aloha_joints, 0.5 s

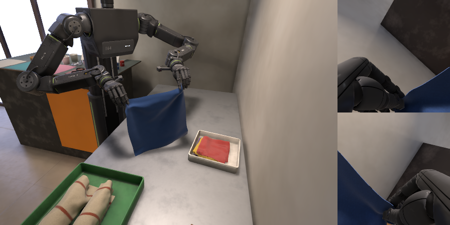R joints -4 46 -33 137 -34 -63 79, 460 -198 1053, 66 4 -75, 74 -20 64, 0, tips 14 36 104, 19 44 106, 4 39 105, -11 38 102, -23 40 92. L joints 63 38 -82 111 -5 -40 72, 576 2 1103, 57 -30 -76, -61 46 -64, 0, tips 12 -36 105, 18 -44 106, 2 -38 106, -11 -38 102, -23 -39 92. Torso joints 851. Base. Camera 1059 -568 1383, -61 63 -48, 71 70 3
[1.096, 0.668, -1.438, 1.931, -0.090, -0.702, 1.262, 0.00, 0.012, -0.036, 0.105, 0.018, -0.044, 0.106, 0.002, -0.038, 0.106, -0.011, -0.038, 0.102, -0.023, -0.039, 0.092, -0.064, 0.796, -0.573, 2.388, -0.597, -1.093, 1.378, 0.00, 0.014, 0.036, 0.104, 0.019, 0.044, 0.106, 0.004, 0.039, 0.105, -0.011, 0.038, 0.102, -0.023, 0.040, 0.092, 0.851, 0.000, 0.000, 0.000]

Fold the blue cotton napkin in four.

[1.138, 0.593, -1.438, 1.756, -0.024, -0.562, 1.257, 0.00, 0.015, -0.064, 0.093, 0.016, -0.026, 0.098, 0.004, -0.032, 0.102, -0.011, -0.038, 0.102, -0.023, -0.040, 0.092, 0.089, 0.818, -0.540, 2.345, -0.426, -1.146, 1.285, 0.00, 0.016, 0.060, 0.093, 0.016, 0.028, 0.099, 0.004, 0.032, 0.101, -0.011, 0.039, 0.102, -0.023, 0.040, 0.092, 0.851, 0.000, 0.000, 0.000]
